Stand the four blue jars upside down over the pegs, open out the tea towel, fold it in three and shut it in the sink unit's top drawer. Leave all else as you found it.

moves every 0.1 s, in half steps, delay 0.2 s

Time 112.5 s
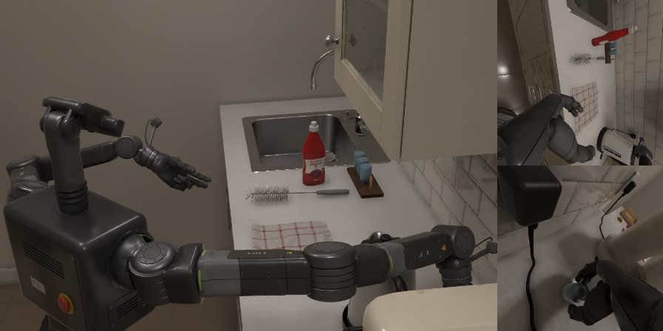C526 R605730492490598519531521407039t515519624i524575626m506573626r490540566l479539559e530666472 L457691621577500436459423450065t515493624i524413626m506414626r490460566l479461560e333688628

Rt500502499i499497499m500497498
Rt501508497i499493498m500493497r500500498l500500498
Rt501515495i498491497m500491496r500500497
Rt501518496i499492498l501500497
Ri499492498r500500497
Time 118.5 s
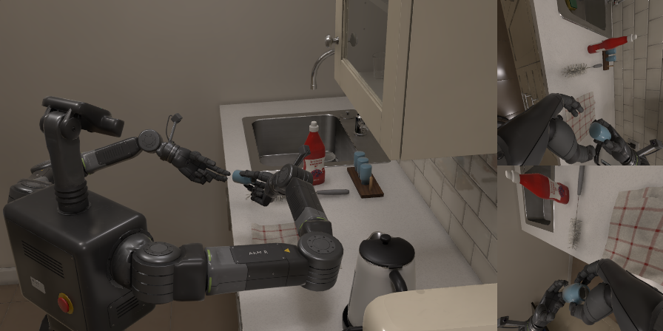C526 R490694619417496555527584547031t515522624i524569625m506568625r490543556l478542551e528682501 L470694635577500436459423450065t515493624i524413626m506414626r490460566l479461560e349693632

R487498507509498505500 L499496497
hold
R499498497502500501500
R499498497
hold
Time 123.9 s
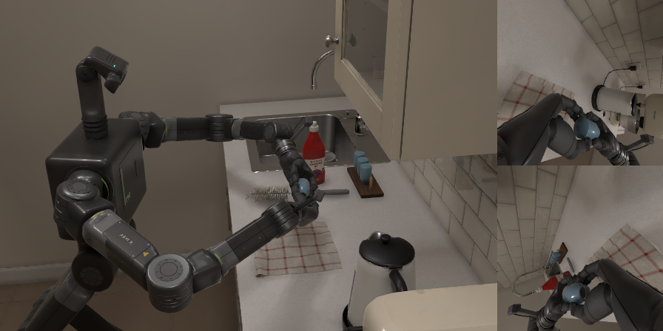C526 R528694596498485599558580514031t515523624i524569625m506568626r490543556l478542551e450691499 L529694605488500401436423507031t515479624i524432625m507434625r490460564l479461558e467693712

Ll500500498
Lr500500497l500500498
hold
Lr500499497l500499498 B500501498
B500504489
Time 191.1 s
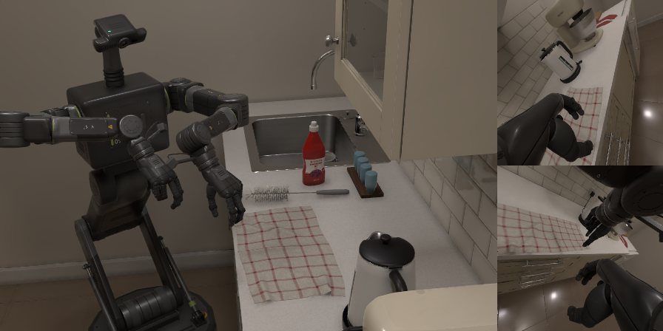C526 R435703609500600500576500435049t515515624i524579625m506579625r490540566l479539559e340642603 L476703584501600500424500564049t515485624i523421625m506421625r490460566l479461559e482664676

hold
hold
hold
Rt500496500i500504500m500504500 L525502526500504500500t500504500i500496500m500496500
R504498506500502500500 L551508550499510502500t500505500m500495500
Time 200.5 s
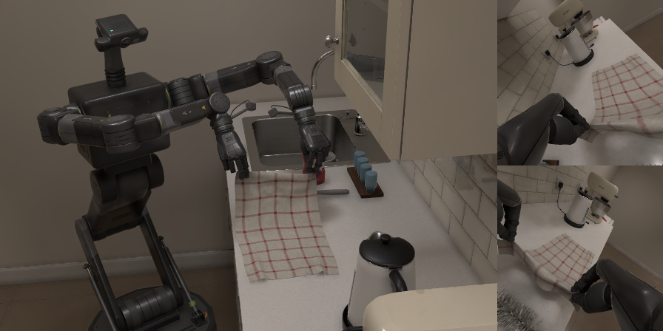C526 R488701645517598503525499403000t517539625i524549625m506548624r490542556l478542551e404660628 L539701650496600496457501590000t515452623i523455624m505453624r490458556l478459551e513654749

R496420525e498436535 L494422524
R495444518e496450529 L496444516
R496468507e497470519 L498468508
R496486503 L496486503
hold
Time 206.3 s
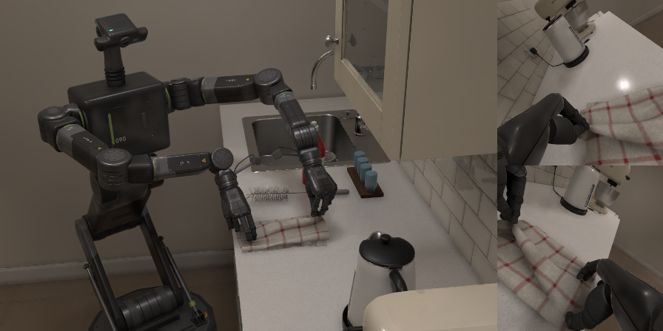C526 R490737619517599503525498403064t515507624i524583625m506589624r490541566l479539559e398684622 L540725621496600497457501590000t515452622i523455624m505453624r490457556l478459551e511660718

R494500508t501515496i500489498m500487498r500500497
R495498506t499498502i500496500m500494501l501501498
R496498507t499492504m500498502r500500497l500500498
R495498509t499492503i500500501l500500498
R495500509t499494502r500501497l500500498
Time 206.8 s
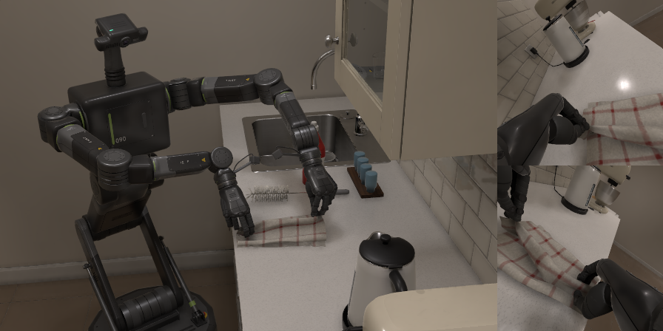C526 R489738621517599503525498403007t517542619i523563623m506564622r490541561l479540555e398684622 L540725621496600497457501590000t515452622i523455624m505453624r490457556l478459551e511660718

R496500507t499495501i501500501m500500501l500501499
R496500507t499496502r499501500l500501500
Rm500500502r499500502l500500502
R497502505t500497501r500500503
R495502504r500500503l500499503
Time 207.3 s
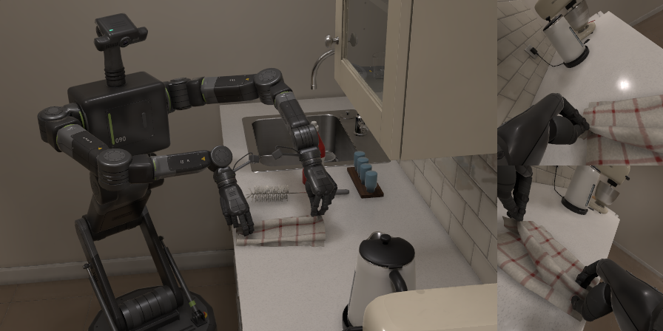C526 R489737622517599503525498403016t515532623i523563625m506564624r490541558l479541553e398684622 L540725621496600497457501590000t515452622i523455624m505453624r490457556l478459551e511660719

Rr500500503
Rl501499502
Rr500499502l501499502
hold
Rr500500501
Rr500500501
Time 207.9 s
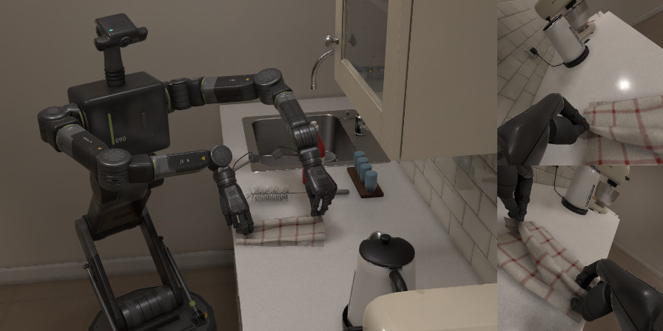C526 R489737622517599502525498403018t515530624i524563625m506563625r490540563l479539558e398684622 L540725621496600497457501590000t515452622i523455624m505453624r490457556l478459551e511660718

Rl500500501 L497494501
R497502501 L495482497
R497500501r500500501 L492470494
R498500499 L491464491
R497500496 L490464493
R498500495 L492466494
R498500495 L494472495
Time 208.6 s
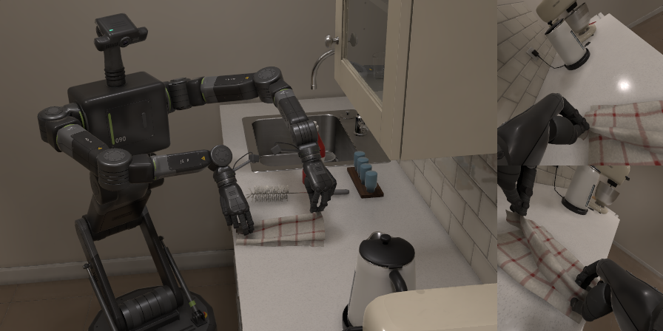C526 R489737622517599503525498403018t515530624i524563625m506563625r490540565l479539559e398684622 L539721620496600497457501590000t515452622i523455624m505453624r490457556l478459551e511658718

R498500495 L496482495
R498500495 L496488498
R498500495
R498500495
R499500493
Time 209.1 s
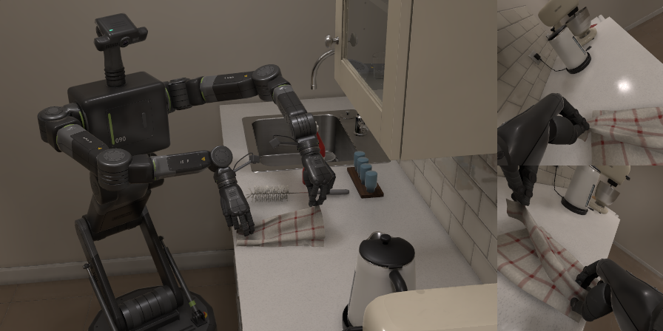C526 R489737621517599503526498403018t516530624i524563625m506562624r490540565l479539559e398684622 L538715618496600497457501590000t515452622i523455624m505453624r490457556l478459551e510656717

R499500493
R498500495
R497500496i500500501
R497500496
R498500495
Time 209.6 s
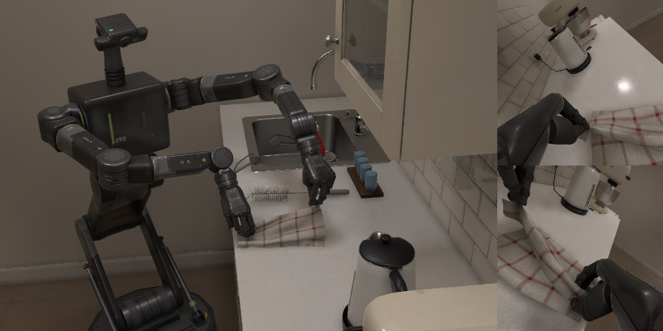C526 R490737619517599503526498403018t515529624i524563625m506562624r490540565l479539559e398684622 L538715618496600497457501590000t515452622i523455624m505453624r490457556l478459551e510656717

hold
R497500496m500501501
hold
hold
hold
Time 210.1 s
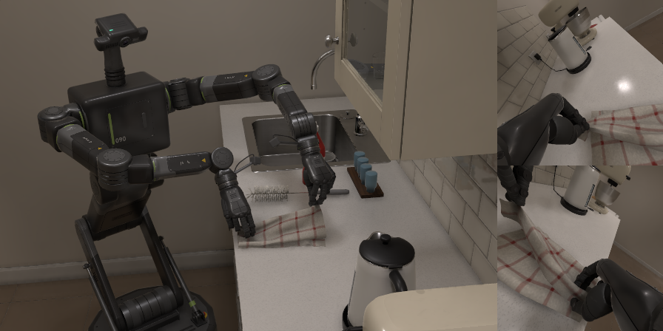C526 R490737618517599503526498403018t515529624i524562626m506562624r490540565l479539559e398684622 L538715618496600497457501590000t515452622i523455624m505453624r490457556l478459551e510656717

Rt500498501i500502500m500503501
R497500501t499492501i500509500m500511501
R496500503t500485500i500517500m500518501r500500501l500500501
Rt500484500i500517500m500519501
Rt500486500m500516501
Rt500493500m500512501
Rt500498500m500509500
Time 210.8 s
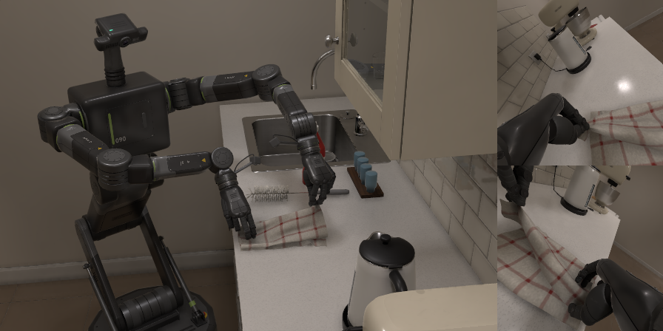C526 R490737619517599503526498403045t515517624i524578626m506575625r490540566l478539559e398684622 L538715618496600497457501590000t515452622i523455624m505453624r490457556l478459551e510656717

Rt500501500
hold
R496500503m500501501
R495500506t500504500i500498500m500500501
R495500506t500510499i500495499m500495500r500500498l501501498
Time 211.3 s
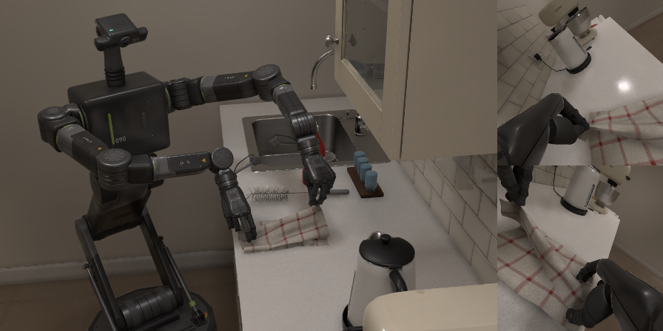C526 R490737619517599503526498403058t515511625i524582626m506587624r490540566l478539560e398684622 L538715618496600497457501590000t515452622i523455624m505453624r490457556l478459551e510656717

R495500506t501515498i499493499m500492499r500500497
R496500507i500493499m500491499l501500497
R495500509t500506499i500495500m500494500r500500497l500500497
R495498509t500501500r500500497
R495498506t499498501m500497501l500500498
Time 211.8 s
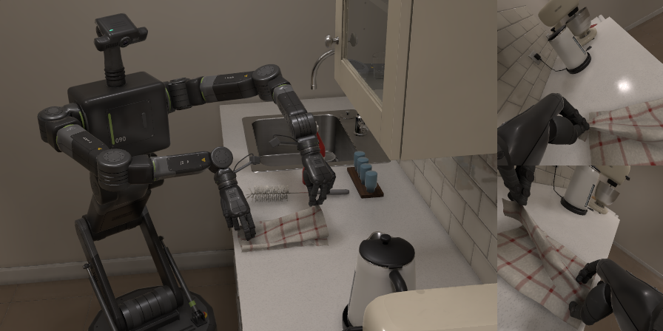C526 R489737620517599503525498403039t516524623i523575625m507581624r490541563l479540557e398684622 L538715618496600497457501590000t515452622i523455624m505453624r490457556l478459551e510656717

R495500506r500501498l500501498
R495500506t500498501l500501499
R496500507i500499500r500501500l500500501
R497500505t500499500r500500502
R497500505r500500503l501499502
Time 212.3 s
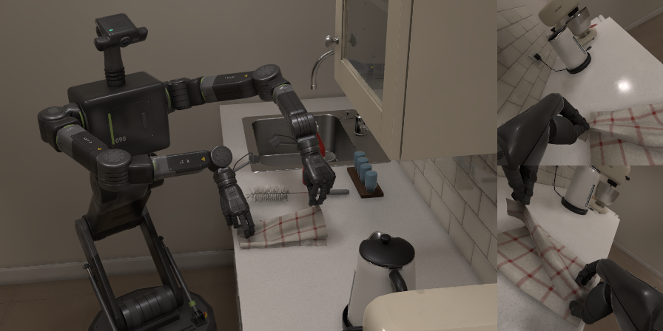C526 R489737622517599503525498403036t515524624i523573625m507577625r490541560l478540554e398684622 L538715618496600497457501590000t515452622i523455624m505453624r490457556l478459551e510656717

R495500504t500499500r500499503l501500502e502498501
R495500504e502498501
R495500504t500499500l500500502e502498501
Rr500500501
hold
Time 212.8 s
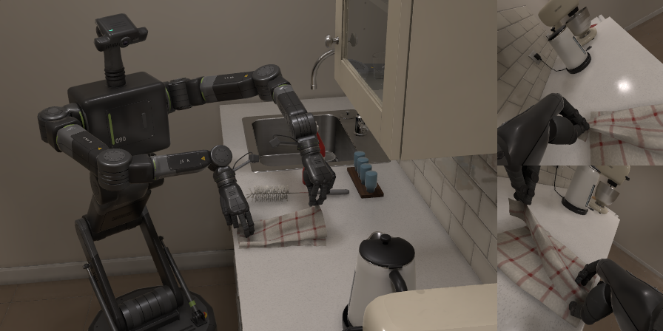C526 R489737622517599503525498403037t515523624i523572625m507577625r490540563l479540557e398684622 L538715618496600497457501590000t515452622i523455624m505453624r490457556l478459551e510656717

hold
Rt500498501i500501501m499501501r500500501 L497512519
R496500503t500493501i500506501m499504501l500500501 L499526538e510502534
R497500505t500488501i500511501m500507501r500500502 L499532547
R495500504t500488500i500511500m500508501 L498530544
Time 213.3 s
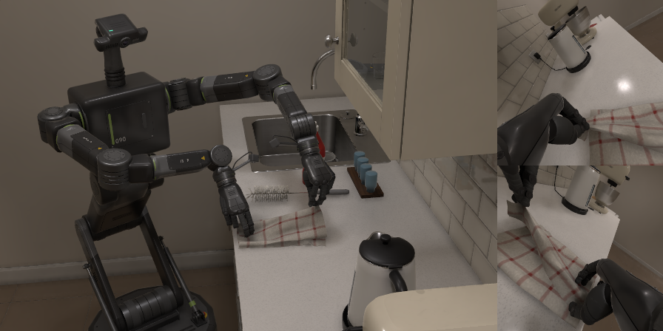C526 R489737623517599503526498403039t515521624i523573625m507577625r490540565l479540558e398684622 L538717621496600497457501590000t515452622i523455624m505453624r490457556l478459551e511657719

R495500504t499490499m500507500 L498532539
Rt499493499m500506500 L498534530
R496500503m500505500 L499536520
R496500503i500501500m500505501 L498536508
R496500503m499504501 L499532497
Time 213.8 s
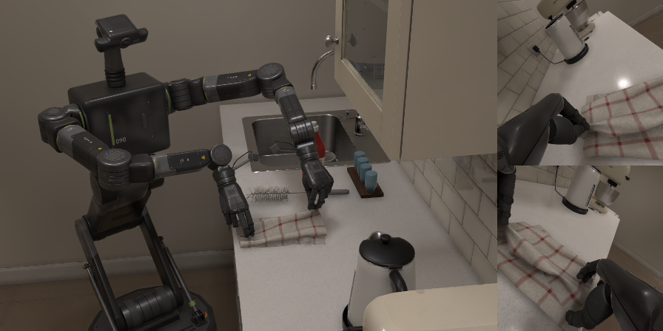C526 R488737624517599503525498403062t515507624i524585626m507584625r490540566l479540559e398684622 L539726631496600496457501590000t515452622i523455624m505453624r490457556l478459551e514659729

L499530493
R496500503 L499526493e499512484
Rt500499500 L498526495e497506487
L499514497
R497500501t500501500m500502501 L498506499
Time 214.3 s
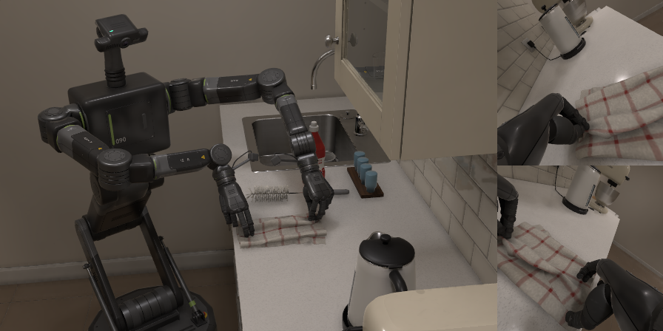C526 R488737625517599503526498403065t515506624i524585626m506586625r490540566l479540559e398684622 L539735630496600497457501590000t515452622i523455624m505453624r490457556l478459551e514663727

hold
Rt500501501m500501501
hold
Rt500501500
Rt500504500i500499500m500499500
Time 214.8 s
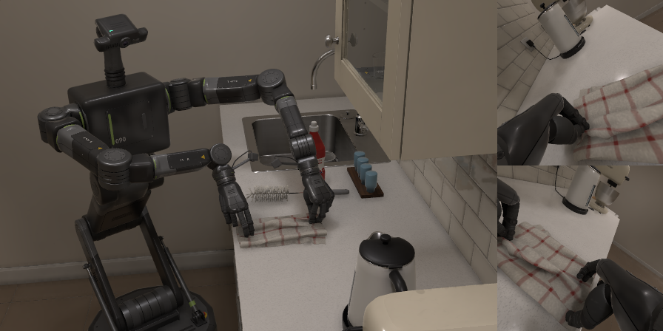C526 R488737625517599502525498403064t515507625i524585626m506587625r490540566l479540559e398684622 L540737630496600496457501590000t515452622i523455624m505453624r490457556l478459551e514663725

Rt501512499i500495500m500495499r500500498l500500499
Rt501519498i499491499m500490498r500500497l501500497
R497500501503500499500t501515498m500491499
Rt500508499i500494499m500492500r500500497
Rt500501500i501496500m500495501r500500497l500500498
Rt499498501l500500498
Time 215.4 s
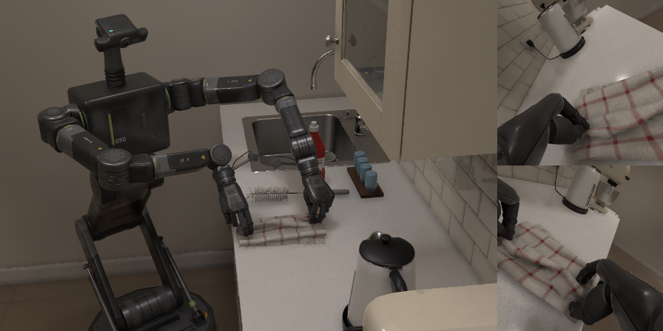C526 R488737625517599503525499403039t516524623i523577625m507579624r490540564l479540557e398684622 L540737630496600497457501590000t515452622i523455624m505454624r490457556l478459551e514663725

Rr500500497l500500498
Ri500499500m500498500r499501498l500501499
Rt500499500r499501500
Rt500499500r500501502l500500501
Rm500499501l500499502 L496482494
Rt500498501r500500503l500499503 L496456482
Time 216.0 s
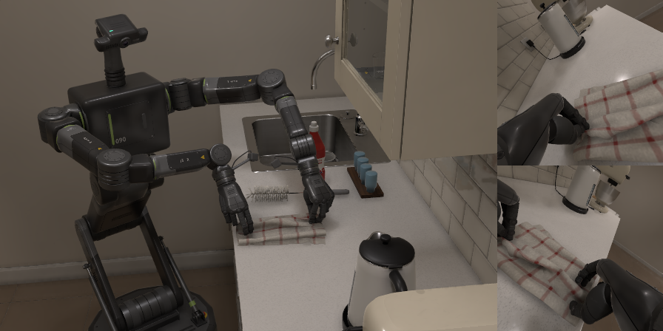C526 R488737625517598503525499403034t515524624i524573625m507574624r490541560l479540554e398684622 L540737630496600497457501590000t515452622i523455624m505453624r490457556l478459551e514663725

L496436464
Rt500499500 L498434452
Rr500500501l501500501 L500438442t505471483
L502444438
Rr500499501 L503450432t500504502i500496501m501497501r500500501l500500501
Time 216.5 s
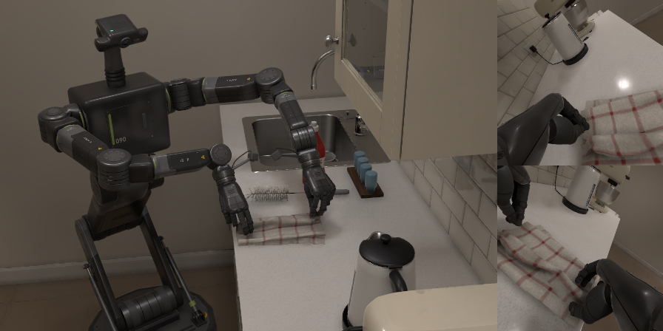C526 R488737625517598503525499403036t515522624i524573625m507573625r490541563l478539557e398684622 L540726623496600497457501590000t515452622i523455624m505453624r490457556l478459551e512661720

Rl500500501 L503458428i500495502r500501504l500501503
L502470429t500504501m501497501r500502506l501502505
L502486438t501490496i498505498m500505497r500500502l501501502
L499506479t502494497i499504498m499503498r500499497l500499498e481510468
L496524534t502497498i500502499m499502499r500499497l500499498e526490542
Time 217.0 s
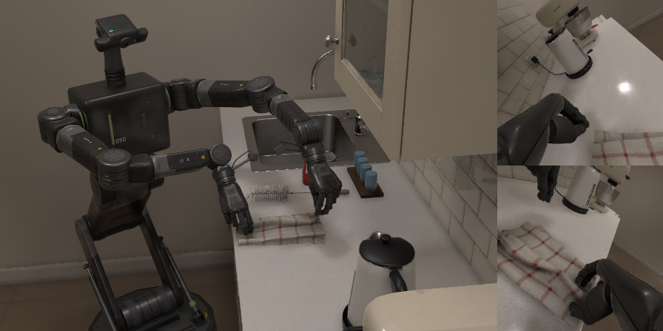C526 R488737625517598503525499403036t515522624i524573625m507573625r490540564l479539558e398684622 L541715604495600497457501590000t515453623i524450626m506451625r490459559l478460554e504662700

L498532571t501503499i500499500m499499500r500499497l500499498
Rr500500501 L492536581i500499501m500498501r500500499
L490530573t500503500m500498501r500500501l500500501
L490526564i501499500r500501502
L492524552m499498501r500501503l501501502
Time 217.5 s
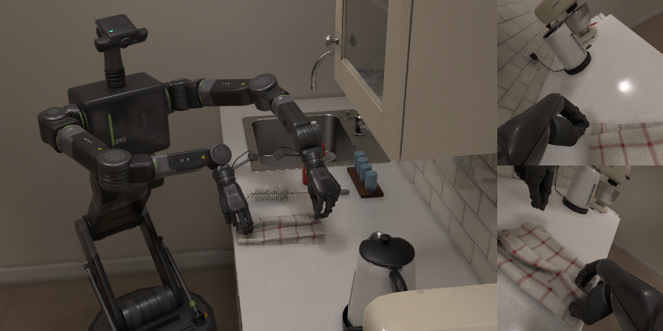C526 R488737625517599503525499403036t515522624i524573625m507573625r490540565l479539558e398684622 L541721612496600496457501590000t515453622i525450625m505451625r490458557l478459552e508661709

L494526542t500502500
L496532525
L497536505i500500501l500500501e501514494
L497536492e497516485
L498532490e497514480
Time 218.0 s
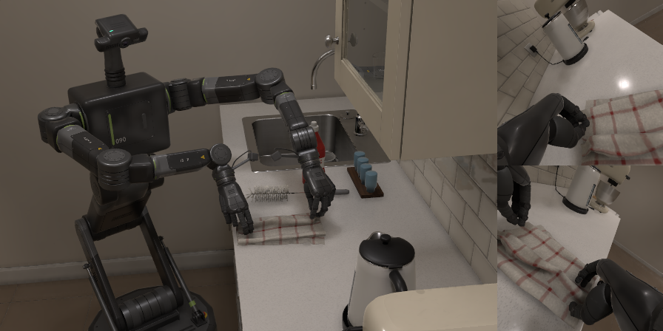C526 R488737625517598503526499403036t515522624i524573625m507572625r490540565l479539559e398684622 L540729625496600496457502590000t515454621i526449625m504451625r490459560l479460554e513662722

L498522495i499501500e498514486
L497508496
Lt501493498i498508497m500506498r500500501
L497500501t502480492i495514494m500512494r499500500
Lt504470484i493519491m499517490r499499498l500500499
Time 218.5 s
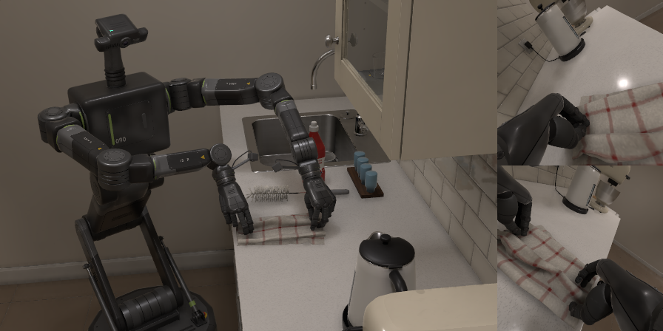C526 R488737625517598503526499403036t515522624i524573625m507572625r490540565l479539559e398684622 L540737623496600497457501590000t515455621i526449626m504450625r490459560l479460555e512665719

Lt504471484i492516492l500499498
Lm496515491r500499497
Lt503471484i493519491r500499497l500499498
Li493520490m497515490l500499498
hold
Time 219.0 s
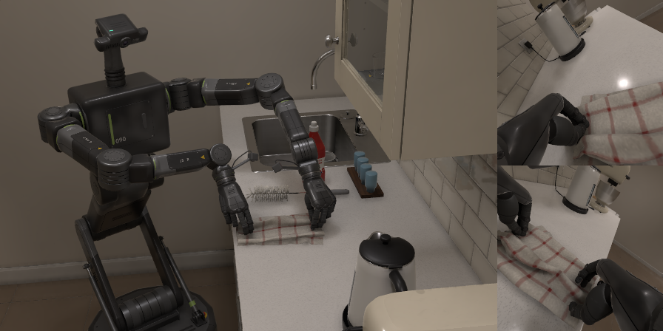C526 R488737625517598503525499403036t515522624i524573625m507572625r490540565l479539559e398684622 L540737623496600497457501590000t516452622i525450626m507453624r490458558l478459553e512665718

Li493518491
Lt504472484
hold
hold
Li493518491
Lm498516490
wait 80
Lm498515490
Rt500498501i500501501m499503501 Lt503482490i496508496m499507494r500500501l501501501
Rt500493501i500506501m499507501l500500501 Lt500509501i500490501m501484502r500503503l501502504
Rt500490500i500509500m500510500r500500501 Lt500530503i501469502m501468502r500502506l501502507
Rt500490500i500508500m500511501 Lt500536504i500471501m501469502l500501504
